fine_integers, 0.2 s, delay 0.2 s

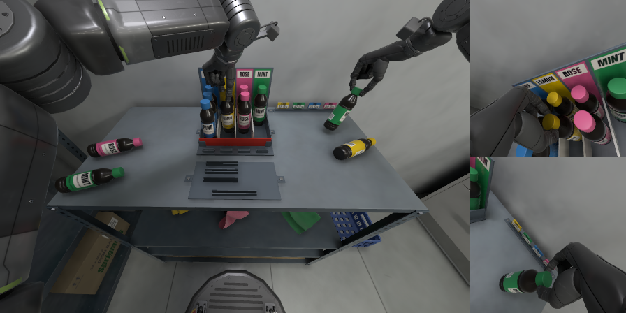R 652 -382 1059, 0 0 -100, 94 34 0, 13, tips 16 26 124, 15 64 126, 7 45 62, -10 43 56, -22 42 51. L 623 46 1052, 2 1 -100, -88 -47 -3, 13, tips 16 -27 124, 16 -64 126, 6 -45 63, -10 -43 55, -22 -41 51. Base. Head 2 40. Camera 143 0 1289, 67 2 -74, 3 -100 -1
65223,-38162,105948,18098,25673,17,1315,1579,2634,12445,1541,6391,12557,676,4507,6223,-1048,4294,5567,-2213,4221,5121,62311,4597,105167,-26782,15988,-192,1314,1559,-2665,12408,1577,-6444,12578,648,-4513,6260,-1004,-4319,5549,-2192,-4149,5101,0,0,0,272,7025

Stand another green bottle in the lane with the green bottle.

63893,-33363,110847,20819,26369,3176,0,1741,4529,11934,1819,4584,11960,675,4510,6216,-1069,4321,5528,-2174,4217,5125,62305,4628,104782,-26787,15997,-138,1736,1527,-2312,12429,1562,-6757,12608,648,-4516,6253,-1017,-4349,5522,-2127,-4069,5117,1,-1,0,271,7017
